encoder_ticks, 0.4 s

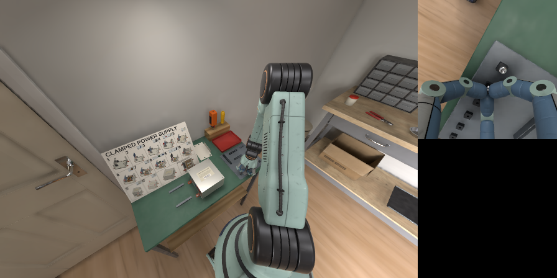R joints 43 42 125 16 10 -59, 269 -268 17, -1 0 -100, 100 0 -1, 4, tips 0 -9 132, 9 5 131, -8 4 132. Torso joints 317. Base. Camera 34 165 769, 56 -39 -73, -57 -82 0
2539,2525,3473,2226,2165,1382,4,0,-9,132,9,5,131,-8,4,132,317,0,0,2048

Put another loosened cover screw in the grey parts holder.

2539,2521,3475,2222,2167,1387,0,0,-4,129,0,0,124,-2,1,127,317,0,0,2048
